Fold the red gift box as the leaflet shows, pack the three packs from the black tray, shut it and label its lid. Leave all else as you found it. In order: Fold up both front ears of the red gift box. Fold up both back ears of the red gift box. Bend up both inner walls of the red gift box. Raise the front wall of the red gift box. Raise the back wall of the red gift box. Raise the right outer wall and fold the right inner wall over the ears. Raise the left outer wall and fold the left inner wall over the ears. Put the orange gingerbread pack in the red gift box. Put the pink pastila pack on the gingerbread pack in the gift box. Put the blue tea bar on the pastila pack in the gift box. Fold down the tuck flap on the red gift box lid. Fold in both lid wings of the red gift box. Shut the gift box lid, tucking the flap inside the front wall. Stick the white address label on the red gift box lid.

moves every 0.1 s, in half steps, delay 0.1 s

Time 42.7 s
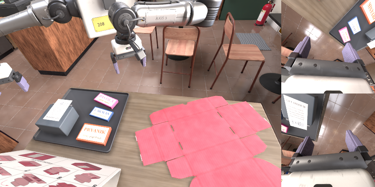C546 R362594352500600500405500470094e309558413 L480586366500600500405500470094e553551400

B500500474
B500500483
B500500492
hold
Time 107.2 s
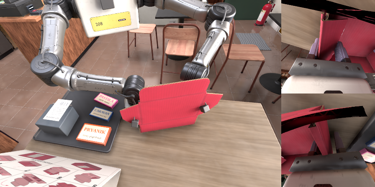C546 R487639346500600500401500484035e408579362 L540634353498600500401498485045e581568422

R496524499500500500500
hold
hold
L516516505500500497464
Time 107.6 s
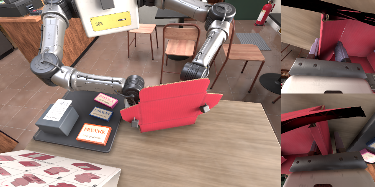C546 R487639346501600500401501484035e408579362 L540634353498600500401498485045e581568422

L531530506501500496500
L525532507
L512526504
hold
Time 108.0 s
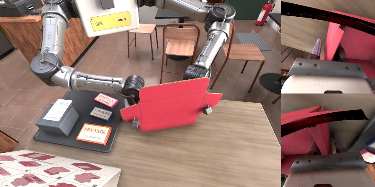C546 R487639346501600500401501484035e408579362 L543638354499600500401499485032e581569423

L508516503
hold
L505514504
L502522504
